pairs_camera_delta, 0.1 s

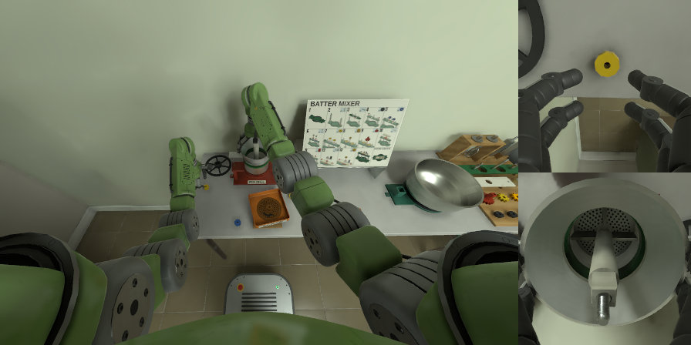R -14 -111 793, 0 58 81, -100 1 -1, 126, tips 19 -78 144, 18 78 143, -18 78 143, -18 -78 143. L -300 48 879, 0 57 82, 2 82 -57, 43, tips 19 30 147, 18 -29 147, -18 -30 147, -18 30 147. Base. Head 0 55. Camera 809, 0 -57 -82

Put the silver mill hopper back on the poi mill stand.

R: position x=+0 y=+3 z=+4 grip=-1 thumb thumb_x=-1 thumb_y=+25 thumb_z=+7 index index_x=+0 index_y=-36 index_z=+8 middle middle_x=+0 middle_y=-31 middle_z=+7 ring ring_x=+0 ring_y=+36 ring_z=+8 | L: position x=+0 y=+0 z=+0 grip=+1 thumb thumb_x=+0 thumb_y=+0 thumb_z=+0 index index_x=+0 index_y=+1 index_z=+0 middle middle_x=+0 middle_y=+0 middle_z=+0 ring ring_x=+0 ring_y=+0 ring_z=+0 | base forward=+0 left=+0 turn_left=+0.0 | head pan=+0.1 tilt=+0.0
